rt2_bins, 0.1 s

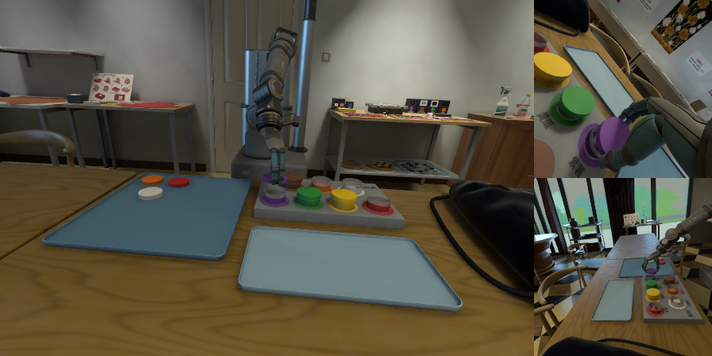R 512 82 87, 8 2 -100, 98 18 8, 54, tips 13 1 105, 20 68 105, 5 67 105. Base. Camera 1076 102 299, -93 -6 -36, -9 100 4

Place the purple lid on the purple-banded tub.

0 128 128 128 128 128 128 133 128 128 128 128 128 128 128 128 128 128 128 128
